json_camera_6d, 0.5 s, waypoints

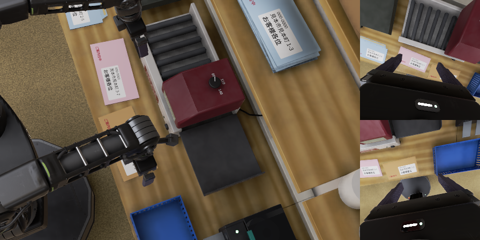R -113 114 1259, -11 32 94, 41 88 -25, 110. L -132 -248 1379, 1 24 97, 43 88 -22, 110. Camera 2302, 10 -32 -94
{"right": {"position": [-0.113, 0.114, 1.259], "rotation": [0.905, -0.362, 0.224, 0.413, 0.876, -0.251], "gripper": 0.110}, "left": {"position": [-0.132, -0.248, 1.379], "rotation": [0.905, -0.416, 0.092, 0.426, 0.877, -0.224], "gripper": 0.110}}

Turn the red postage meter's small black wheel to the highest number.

{"right": {"position": [-0.113, 0.114, 1.260], "rotation": [0.905, -0.362, 0.224, 0.412, 0.876, -0.250], "gripper": 0.110}, "left": {"position": [-0.032, -0.185, 1.365], "rotation": [0.838, -0.498, -0.222, 0.460, 0.865, -0.202], "gripper": 0.094}}
